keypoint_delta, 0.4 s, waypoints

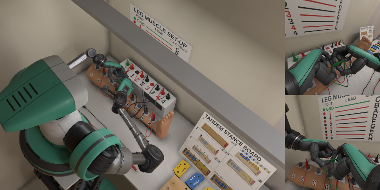R -47 1381 1077, -31 63 71, 67 -39 63, 3, tips 17 33 107, 18 59 108, 6 43 74, -10 40 66, -22 39 59. L -47 1389 1078, 30 71 -64, -91 0 -43, 1, tips 18 -34 106, 20 -55 108, 7 -45 63, -10 -43 56, -22 -42 51. Base. Camera 2420, 5 81 58, 100 -6 0

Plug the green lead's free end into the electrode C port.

R499499500497502497503499503t500498499i501497499m500500501r500500500l500500499 L500498500496501498504501502t500501500i500499500m500500500r500500500l501500500 B500500500
